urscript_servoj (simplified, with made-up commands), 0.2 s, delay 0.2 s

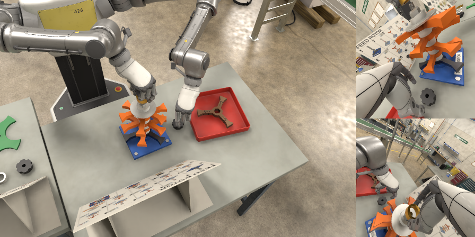R joints 119 36 -90 75 -78 59 -144, 639 105 260, 0 0 -100, 86 50 0, 23, tips 14 22 134, 16 74 135, 7 49 68, -11 47 60. L joints 91 77 -93 114 89 -38 17, 658 250 74, 0 0 -100, -74 67 0, 39, tips 12 -13 134, 17 -88 136, 7 -47 80, -11 -43 71. Torso joints 553. Base. Camera 1185 -99 997, -47 30 -83, 46 89 6
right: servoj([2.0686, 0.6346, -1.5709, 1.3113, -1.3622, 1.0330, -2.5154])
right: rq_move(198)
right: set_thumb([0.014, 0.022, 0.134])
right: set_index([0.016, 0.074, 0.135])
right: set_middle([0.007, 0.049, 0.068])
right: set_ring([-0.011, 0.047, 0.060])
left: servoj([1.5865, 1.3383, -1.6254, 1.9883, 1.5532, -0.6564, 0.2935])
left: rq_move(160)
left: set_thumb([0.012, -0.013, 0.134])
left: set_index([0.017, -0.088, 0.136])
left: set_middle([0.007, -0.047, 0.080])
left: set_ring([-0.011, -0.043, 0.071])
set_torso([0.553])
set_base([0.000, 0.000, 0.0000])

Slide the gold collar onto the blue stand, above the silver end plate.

right: servoj([2.0629, 0.6281, -1.6075, 1.3254, -1.3668, 0.9907, -2.5005])
right: rq_move(236)
right: set_thumb([0.017, 0.044, 0.129])
right: set_index([0.019, 0.053, 0.129])
right: set_middle([0.007, 0.048, 0.068])
right: set_ring([-0.011, 0.046, 0.060])
left: servoj([1.5459, 1.3203, -1.6565, 2.0005, 1.4937, -0.5994, 0.3017])
left: set_thumb([0.012, -0.012, 0.134])
left: set_index([0.017, -0.089, 0.136])
left: set_ring([-0.011, -0.044, 0.071])
set_base([0.000, 0.000, 0.0003])
